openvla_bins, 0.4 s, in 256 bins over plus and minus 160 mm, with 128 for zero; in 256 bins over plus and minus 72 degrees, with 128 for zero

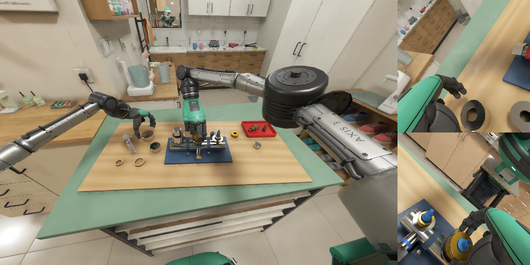R -1 3 528, -2 74 68, 25 66 -71, 52, tips 15 13 124, 24 80 125, 6 80 125, -10 41 66, -21 39 59. L -244 -11 613, -1 74 67, -42 60 -68, 75, tips 15 -2 124, 24 -91 125, 6 -91 125, -10 -40 66, -21 -39 60. Base. Head -11 36. Camera 1334, 2 -75 -67

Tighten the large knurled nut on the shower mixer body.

128 128 128 128 128 128 77 128 136 127 128 123 128 128 121 127 128 128 127 128 128 127 128 128 128 128 128 128 199 128 128 128 128 128 128 128 128 128 128 128 128 128 128 128 128 128 128 128 128
